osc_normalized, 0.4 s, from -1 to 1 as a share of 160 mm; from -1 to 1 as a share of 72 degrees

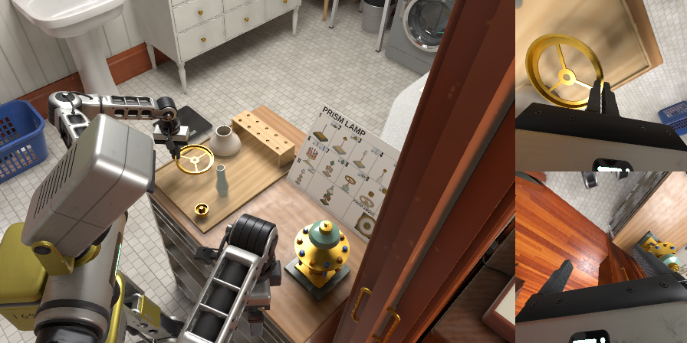R 388 -109 399, 0 0 -100, 0 100 0, 110. L 146 578 79, 0 0 -100, -99 14 0, 5. Base. Camera 378 -453 1151, 3 66 -75, 100 -5 0

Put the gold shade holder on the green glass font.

[0.000, 0.000, 0.000, 0.000, 0.000, 0.000, -1.00, 0.237, -0.259, 0.588, 0.001, -0.007, 0.000, 1.00, 0.000, 0.000, 0.000]
